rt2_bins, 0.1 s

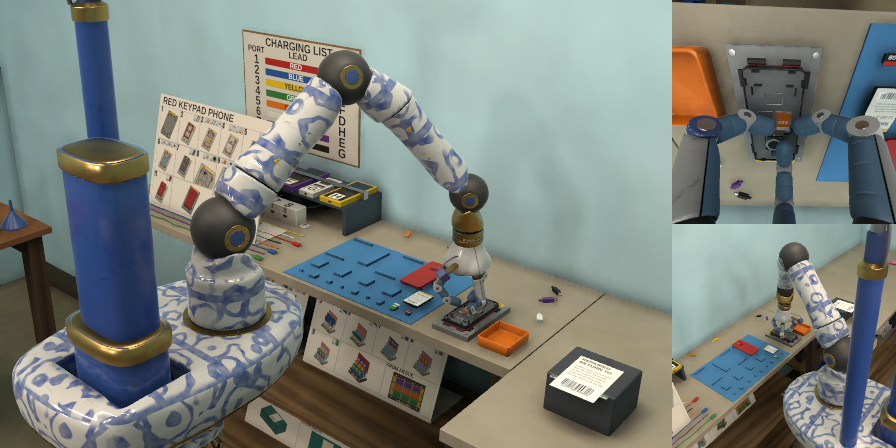R 493 -238 29, 9 0 -100, 47 88 4, 21, tips 0 -19 133, 16 10 133, -16 9 133. Base. Camera -786 -1014 838, 69 61 -39, 66 -75 0

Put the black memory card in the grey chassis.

0 125 132 131 128 129 123 227 128 128 128 128 128 128 128 128 128 128 128 128
